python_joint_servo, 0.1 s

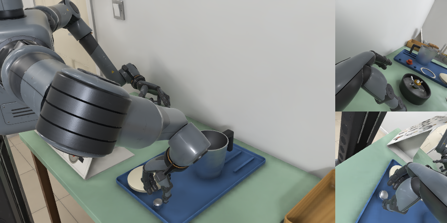R joints 48 95 -79 134 116 -47 -83, 319 -231 47, 0 0 -100, -37 93 0, 36, tips 17 21 124, 26 73 125, 6 73 125, -13 40 67. L joints 56 84 -112 98 28 46 92, 455 246 67, -27 -79 -55, -92 38 -9, 96, tips 17 13 122, 29 -106 123, 6 -107 125, -13 -40 67. Torso joints 675. Base. Camera 140 -845 618, 29 84 -45, 94 -35 -4
right.servo_j([0.844, 1.660, -1.377, 2.339, 2.020, -0.821, -1.446])
right.gripper.move(0.036)
right.move_thumb(0.017, 0.021, 0.124)
right.move_index(0.026, 0.073, 0.125)
right.move_middle(0.006, 0.073, 0.125)
right.move_ring(-0.013, 0.040, 0.067)
left.servo_j([0.983, 1.472, -1.957, 1.706, 0.486, 0.809, 1.600])
left.gripper.move(0.096)
left.move_thumb(0.017, 0.013, 0.122)
left.move_index(0.029, -0.106, 0.123)
left.move_middle(0.006, -0.107, 0.125)
left.move_ring(-0.013, -0.040, 0.067)
torso.move(0.675)
base.move(0.000, 0.000, 0.000)

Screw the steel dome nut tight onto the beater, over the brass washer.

right.servo_j([0.825, 1.684, -1.384, 2.354, 2.011, -0.767, -1.408])
right.move_index(0.026, 0.074, 0.125)
left.move_index(0.029, -0.106, 0.124)
